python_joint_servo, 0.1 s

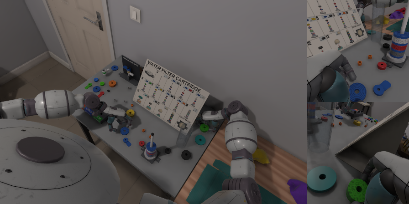R joints 62 37 -35 61 87 -86 -72, 740 -338 4, -17 3 -99, 18 98 0, 29, tips 23 24 137, 24 92 136, 9 54 88. L joints 69 59 -77 107 99 -40 -12, 544 138 39, -36 -30 -88, -64 76 0, 34, tips 24 -21 139, 24 -95 140, 9 -54 93. Torso joints 502. Base. Camera 69 -169 1063, 57 15 -81, 31 -95 4
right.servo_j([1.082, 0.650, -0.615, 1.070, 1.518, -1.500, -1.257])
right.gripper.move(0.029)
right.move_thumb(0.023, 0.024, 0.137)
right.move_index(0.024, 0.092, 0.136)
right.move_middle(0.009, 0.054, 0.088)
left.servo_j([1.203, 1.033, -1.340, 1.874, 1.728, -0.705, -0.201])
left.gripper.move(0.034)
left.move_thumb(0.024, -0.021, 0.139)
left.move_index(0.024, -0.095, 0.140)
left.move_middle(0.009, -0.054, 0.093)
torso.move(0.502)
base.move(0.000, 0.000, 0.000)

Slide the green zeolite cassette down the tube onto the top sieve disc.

right.servo_j([1.080, 0.656, -0.612, 1.084, 1.520, -1.505, -1.248])
right.gripper.move(0.014)
right.move_thumb(0.024, 0.027, 0.136)
right.move_index(0.025, 0.088, 0.135)
right.move_middle(0.009, 0.054, 0.084)
left.servo_j([1.203, 1.034, -1.340, 1.875, 1.727, -0.705, -0.201])
left.move_thumb(0.024, -0.022, 0.139)
left.move_index(0.024, -0.096, 0.140)
